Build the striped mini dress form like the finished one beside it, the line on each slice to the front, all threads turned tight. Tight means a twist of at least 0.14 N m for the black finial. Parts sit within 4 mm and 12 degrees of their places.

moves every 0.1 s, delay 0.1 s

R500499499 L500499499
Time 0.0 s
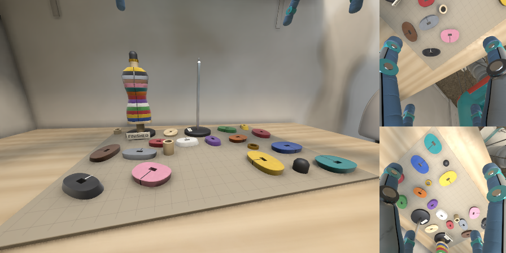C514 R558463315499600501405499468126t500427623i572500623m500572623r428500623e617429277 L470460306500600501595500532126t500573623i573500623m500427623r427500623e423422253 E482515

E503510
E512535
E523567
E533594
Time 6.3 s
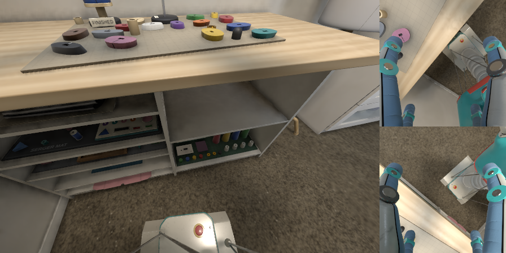C548 R546445292523594475404518479126t500427623i572500623m500572623r428500623e591394260 L486446313500600501599500512126t500573623i573500623m500427623r427500623e431408271 E494549

R501499500 L501499501 B499497444
B499495436
B499493430
L501499499 B499491426
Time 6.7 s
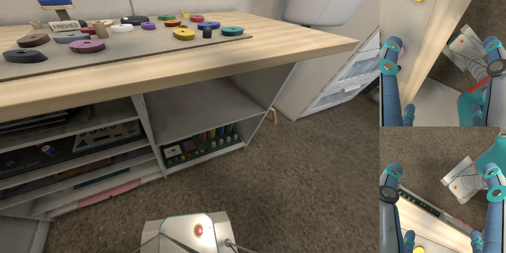C548 R546445292523594475404518479126t500427623i572500623m500572623r428500623e591394261 L487446313500600501599500512126t500573623i573500623m500427623r427500623e430408270 E494549

B500488424
R501499500 B501486423
B501483427
B502481432
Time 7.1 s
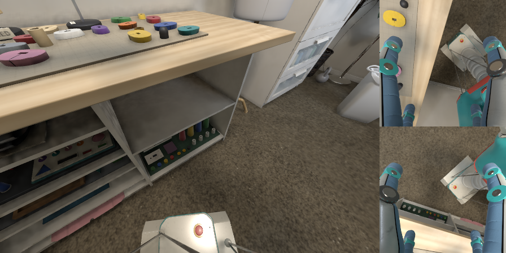C548 R547445292523594475404518479126t500427623i572500623m500572623r428500623e591394261 L487446313500600501599500512126t500573623i573500623m500427623r427500623e430408270 E494549

L500499500 B502479436
B502477449
B502475458
B502473467
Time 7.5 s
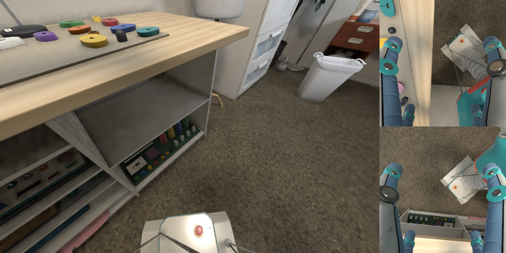C548 R547445292523594475404518479126t500427623i572500623m500572623r428500623e591394261 L487446313500600501599500512126t500573623i573500623m500427623r427500623e430408270 E494549

L500499500 B502472480
R499499500 B502471491
L499498498
hold
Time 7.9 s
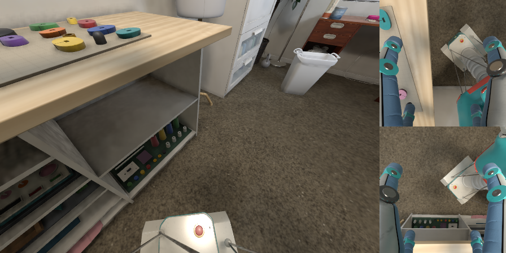C548 R547445292523594475404518479126t500427623i572500623m500572623r428500623e591394261 L487447313500600500599500512126t500573623i573500623m500427623r427500623e430408270 E494549

hold
hold
B500500500
B504500500
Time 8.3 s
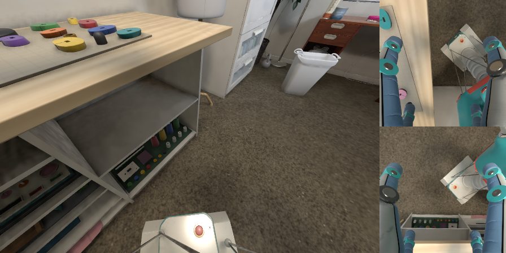C548 R546445292523594475404518479126t500427623i572500623m500572623r428500623e591394261 L487446313500600501599500512126t500573623i573500623m500427623r427500623e430408270 E494549

B515500500
B530500502
B542501512
B551502514
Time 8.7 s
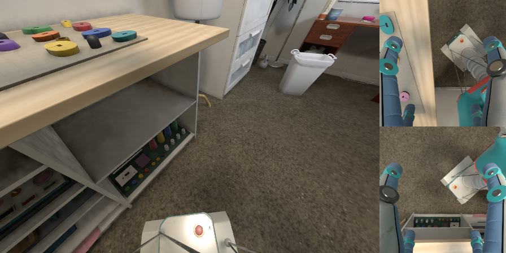C548 R547445292523594476404518479126t500427623i572500623m500572623r428500623e591394262 L487446313500600501599500512126t500573623i573500623m500427623r427500623e430408271 E494549

B556502515
B556503514
B553504513
B546504510
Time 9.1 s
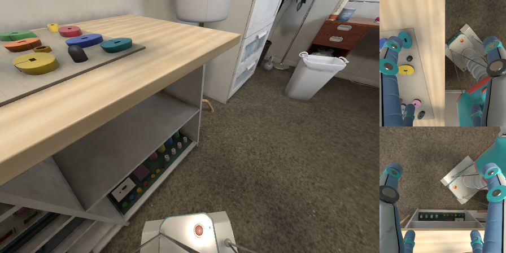C548 R547445292523594475404518479126t500427623i572500623m500572623r428500623e590394264 L487446313500600500599500512126t500573623i573500623m500427623r427500623e430408272 E494549

B535504504
B520505500
hold
hold
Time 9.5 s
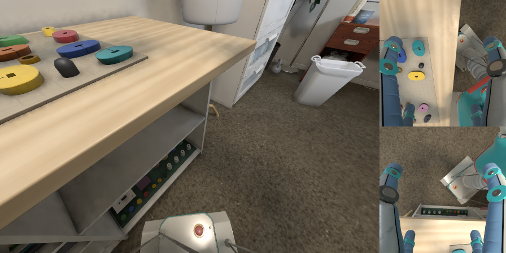C548 R547445292523594474404518479126t500427623i572500623m500572623r428500623e591393260 L487447313500600500599500512126t500573623i573500623m500427623r427500623e430407269 E494549

hold
hold
hold
hold
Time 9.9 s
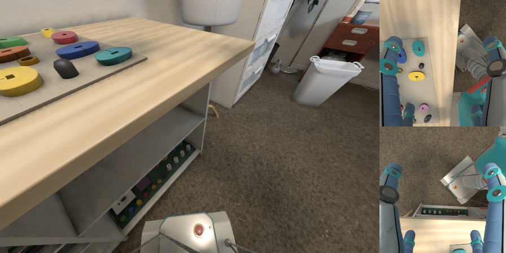C548 R547445292523594475404518479126t500427623i572500623m500572623r428500623e591394261 L487446313500600500599500512126t500573623i573500623m500427623r427500623e430408270 E494549

hold
hold
hold
hold
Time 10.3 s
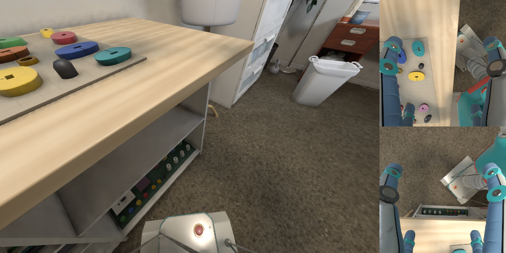C548 R547445292523594475404518479126t500427623i572500623m500572623r428500623e591394261 L487446313500600501599500512126t500573623i573500623m500427623r427500623e430408270 E494549

R500497498 L500496498 B500500500
R500491498e505498506 L500491498e498500505
R500483499e509494510 L501483498e496497509
R500478499e508489510 L501477499e498492508
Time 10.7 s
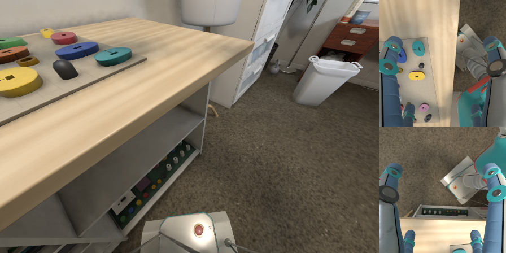C548 R547444292523594475404518479126t500427623i572500623m500572623r428500623e593395263 L487446313500600501599500512126t500573623i573500623m500427623r427500623e430409272 E494549

R500473498e506488509 L500473499e501489506
R500474499e505487508 L500474499e501487504
R500478499e504486507 L500477499e500486503
R500479500e504486506 L500480500e500486503
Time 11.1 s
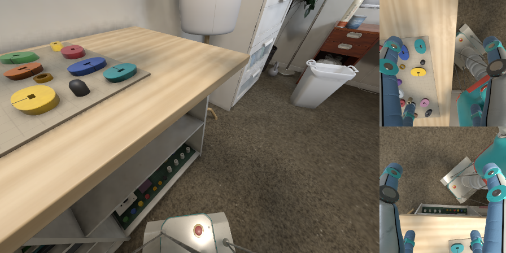C548 R547443292523594475404518479126t500427623i572500623m500572623r428500623e594399266 L487444313500600501599500512126t500573623i573500623m500427623r427500623e430413274 E494549

R500479499e503487507 L500480500e500486503
R500479499e504488508 L500479499e500487503
R500483500e504490509 L500482499e499488504
R500489500e505494511 L500489500e498492505
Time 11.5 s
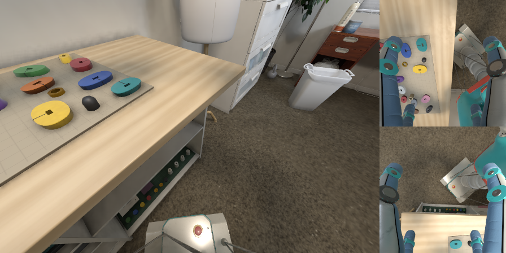C548 R546444292523594475404518479126t500427623i572500623m500572623r428500623e596402269 L487445313500600501599500512126t500573623i573500623m500427623r427500623e430416275 E494549

Re504501509 Le498499505
hold
hold
hold
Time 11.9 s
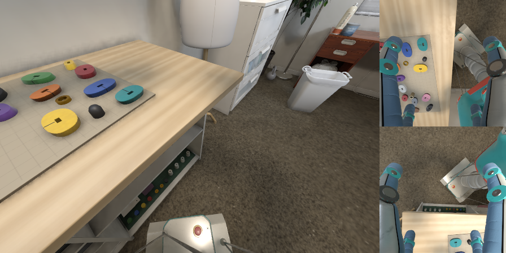C548 R547446293523594475404518479126t500427623i572500623m500572623r428500623e597406273 L487448313500600500599500513126t500573623i573500623m500427623r427500623e429419277 E494549

hold
E505497
E525487
E556472
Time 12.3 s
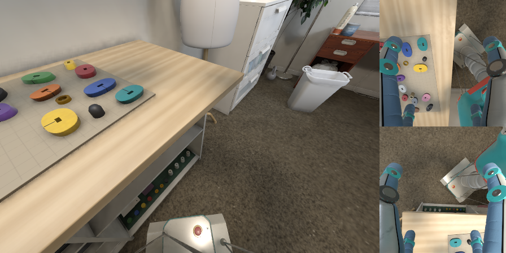C548 R547446292523594475404518480126t500427623i572500623m500572623r428500623e598406272 L487447313500600500599500512126t500573623i573500623m500427623r427500623e430419277 E494549

E590456
E618442
E636433
E641430
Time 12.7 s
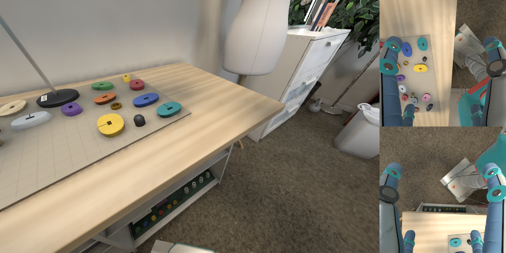C539 R565449272514594469402518512126t500427623i572500623m500572623r428500623e606409237 L515451311500600500598500479126t500573623i573500623m500427623r427500623e449423295 E513539

E633434
E613444
E582460
hold
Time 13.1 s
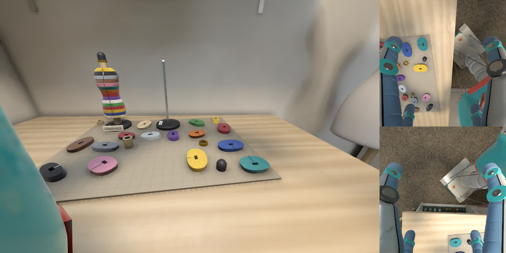C522 R579456227494594466425518564126t500427623i572500623m500572623r428500623e594416174 L559458287500600500570500429126t500573623i573500623m500427623r427500623e495430310 E546523

hold
hold
hold
hold
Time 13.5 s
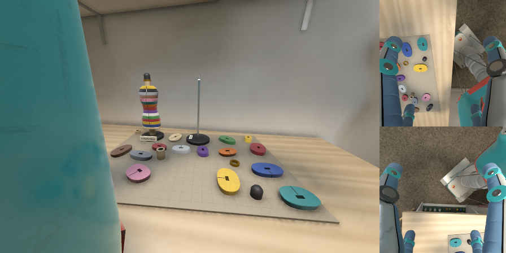C518 R578458214489594468436518575126t500427623i572500623m500572623r428500623e584418160 L568460276500600500558500418126t500573623i573500623m500427623r427500623e509432309 E555518

hold
hold
L491507508500500499500t500494500i494500500m500506500r506500500e489497514
L482517518500500498500t500488500i488500500m500512500r512500500e479499530
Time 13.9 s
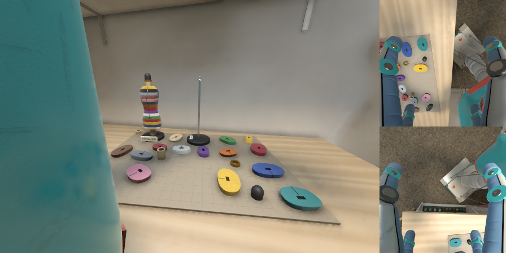C518 R578458214489594468436518575126t500427623i572500623m500572623r428500623e584418160 L568460276500600500558500418126t500573623i573500623m500427623r427500623e509432309 E556518

L474525527499499498500t500489500i488500500m500512500r512500500e473506541
L470530531499499498500t500491500i489500500m500511500r511500500
L469532533499499497500t500494500i489500500m500511500r511500500
L468532533499499497500t500495500i489500500m500511500r511500500
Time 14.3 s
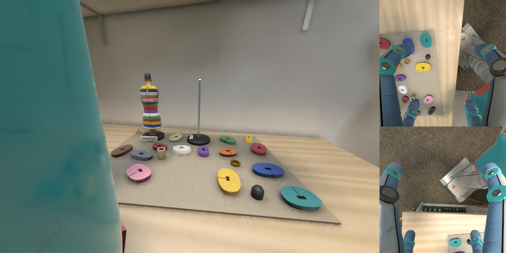C518 R578458214489594468436518575126t500427623i572500623m500572623r428500623e584418159 L558470287504600500558498419106t500560623i559500623m500441623r441500623e498434326 E556518

L467532533500499497500t500495500i489500500m500511500r511500500
L468532533500499497500t500494500i489500500m500511500r511500500
L468532532499499497500t500492500i489500500m500511500r511500500
L468532532499499497500t500491500i495500500m500505500r505500500
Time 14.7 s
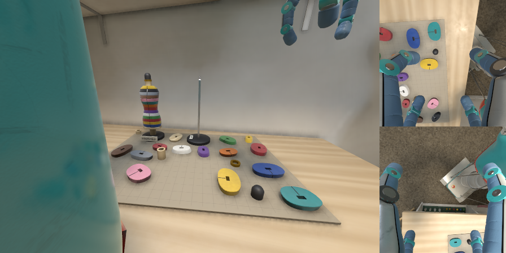C518 R578458214489594468436518575126t500427623i572500623m500572623r428500623e584418159 L545485302509600499560494420086t500553624i546500624m500454624r454500624e481442342 E556518

L468532532500500496500t500491500i495500500m500505500r505500500
L468532532500500496500t500492500i496500500m500504500r504500500
L467532531499499496500t500498499i494500499m500506499r506500499
L467532530499499495500t500487497i478500494m500522494r522500494
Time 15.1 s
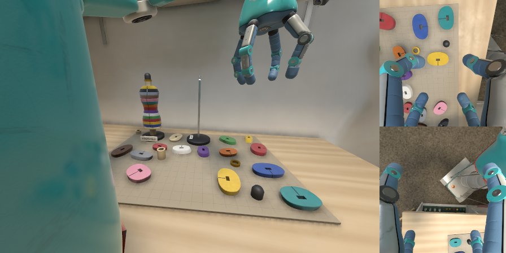C518 R578458214489594468436518575126t500427623i572500623m500572623r428500623e584418159 L531500316515599499560490420068t500542624i539500624m500461624r461500624e459451351 E556518

L466532529499499494500t500496499i495500499m500505499r505500499
L466532528499499494500t500498501i505500501m500495501r495500501
L464531526499499493500
L462531524500498493500
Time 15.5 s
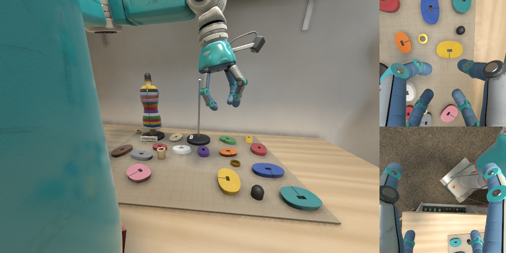C518 R578458214489594468436518575126t500427623i572500623m500572623r428500623e584418159 L516515329523597497560484422053t500536622i530500622m500470622r470500622e435457351 E556518

L460530523500496493500
L460530522499496492500
L459529521499495492500
L459528520500495493500
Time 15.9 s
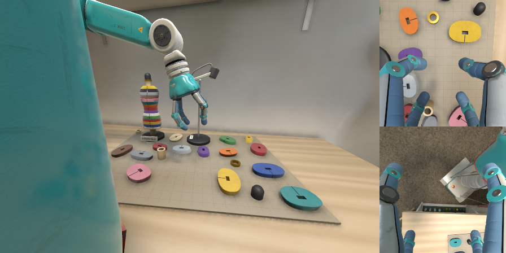C518 R578458214489594468436518575126t500427623i572500623m500572623r428500623e584418160 L499529340534594498561476424060t500537624i537500623m500463623r463500623e412456342 E556518

L461527518500495493500
L463525517500495493500
L470519514500496494500e488497488
L479512510500497496500e492500493
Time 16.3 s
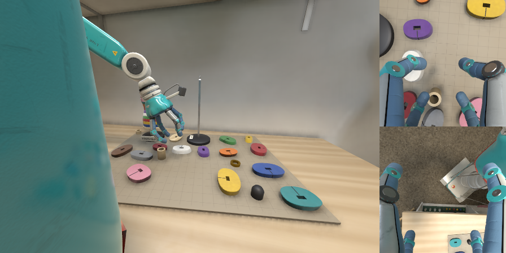C518 R578458214489594468436518575126t500427623i572500623m500572623r428500623e584418160 L480543348545589500564468430061t500537624i537500623m500463623r463500623e401451330 E556518

L490505505e497500497
L496502501
hold
L500498500
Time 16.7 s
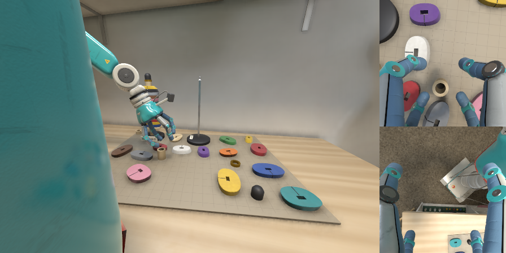C518 R578458214489594468436518575126t500427623i572500623m500572623r428500623e584418160 L476546350547588501564467431061t500537624i537500623m500463623r463500623e400451329 E556518

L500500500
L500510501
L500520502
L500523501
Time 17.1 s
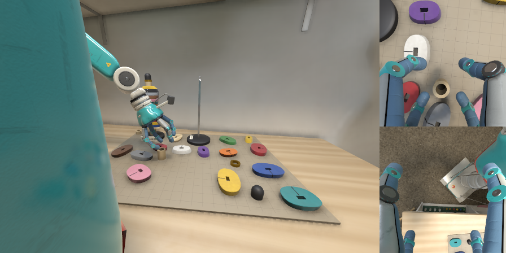C518 R578458214489594468436518575126t500427623i572500623m500572623r428500623e584418160 L476549351547588501564467431061t500537624i537500623m500463623r463500623e401452331 E556518

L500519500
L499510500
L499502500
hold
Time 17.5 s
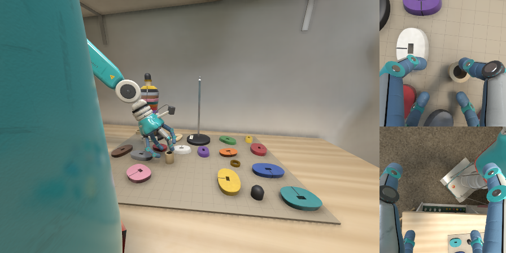C518 R578458214489594468436518575126t500427623i572500623m500572623r428500623e584418159 L476556351547588501564467431061t500537624i537500623m500463623r463500623e405455336 E556518

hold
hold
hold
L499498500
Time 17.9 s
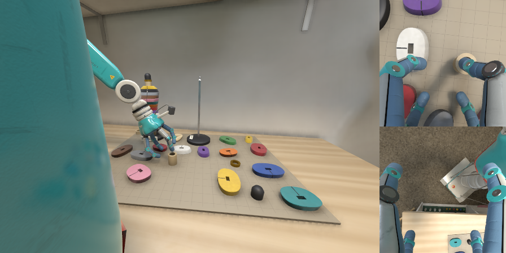C518 R578458214489594468436518575126t500427623i572500623m500572623r428500623e584418160 L476556351547588501564467430061t500537624i537500623m500463623r463500623e405455336 E556518

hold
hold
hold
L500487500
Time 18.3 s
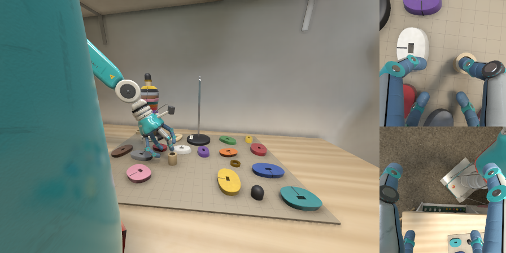C518 R578458214489594468436518575126t500427623i572500623m500572623r428500623e584418160 L476556351547588501564467431061t500537624i537500623m500463623r463500623e404455336 E556518

L500477499
L499475499
L500479500
L500488500
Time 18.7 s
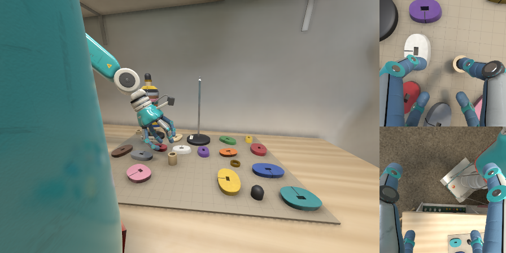C518 R578458214489594468436518575126t500427623i572500623m500572623r428500623e584418160 L476547351547588501564467431061t500537624i537500623m500463623r463500623e401452331 E556518

hold
hold
L502498497500508500500
L505497495500518500500
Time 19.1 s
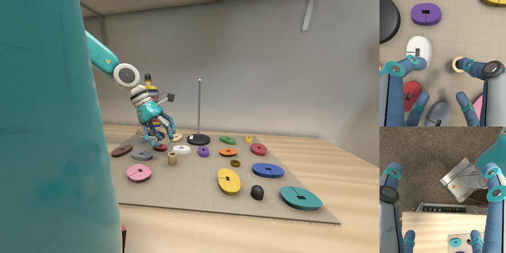C518 R578458214489594468436518575126t500427623i572500623m500572623r428500623e584418160 L476546351547588500563467430061t500537624i537500623m500463623r463500623e400451330 E556518

L507497493500527500500
L509497491500533499500
L509498489500535499500
L508499489500536500500
